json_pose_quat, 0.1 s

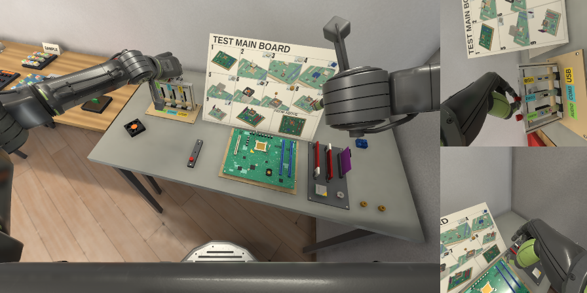R 420 -245 273, 56 9 -82, 24 -97 5, 19, tips 15 23 125, 15 70 125, 6 44 74, -10 40 66, -21 39 60. L 684 186 150, 61 37 -70, -52 86 0, 0, tips 17 -36 123, 16 -58 125, 7 -44 65, -10 -41 57, -21 -41 52. Base. Head 0 56. Camera 95 0 587, 56 0 -83, 0 -100 0
{"right": {"position": [0.420, -0.245, 0.273], "rotation": [0.009, -0.948, -0.121, -0.296], "gripper": 0.019, "thumb": [0.015, 0.023, 0.125], "index": [0.015, 0.070, 0.125], "middle": [0.006, 0.044, 0.074], "ring": [-0.010, 0.040, 0.066], "little": [-0.021, 0.039, 0.060]}, "left": {"position": [0.684, 0.186, 0.150], "rotation": [0.372, -0.248, 0.888, 0.104], "gripper": 0.000, "thumb": [0.017, -0.036, 0.123], "index": [0.016, -0.058, 0.125], "middle": [0.007, -0.044, 0.065], "ring": [-0.010, -0.041, 0.057], "little": [-0.021, -0.041, 0.052]}, "base": [0.000, 0.000, 0.000], "head": [0.000, 0.979]}

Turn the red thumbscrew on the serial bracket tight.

{"right": {"rotation": [0.010, -0.947, -0.121, -0.296], "index": [0.014, 0.070, 0.125], "middle": [0.006, 0.044, 0.073], "little": [-0.021, 0.039, 0.059]}, "left": {"position": [0.684, 0.187, 0.148], "rotation": [0.375, -0.181, 0.906, 0.077], "thumb": [0.018, -0.064, 0.110], "index": [0.022, -0.026, 0.108], "middle": [0.007, -0.045, 0.063], "ring": [-0.011, -0.042, 0.056], "little": [-0.021, -0.042, 0.051]}}
